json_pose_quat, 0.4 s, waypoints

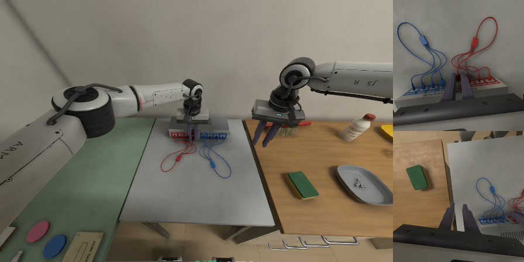R 472 -236 139, 0 0 -100, 26 97 0, 25. L 574 23 40, 0 0 -100, 1 100 0, 14. Base. Head 1 46. Camera 151 1 528, 70 1 -72, 1 -100 0
{"right": {"position": [0.472, -0.236, 0.139], "rotation": [0.002, -0.130, -0.991, -0.001], "gripper": 0.025}, "left": {"position": [0.574, 0.023, 0.040], "rotation": [0.001, -0.005, -1.000, -0.001], "gripper": 0.014}, "base": [0.000, 0.000, 0.000], "head": [0.013, 0.799]}

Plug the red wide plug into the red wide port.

{"left": {"position": [0.592, 0.025, 0.042], "rotation": [-0.017, -0.006, -1.000, -0.002], "gripper": 0.000}}
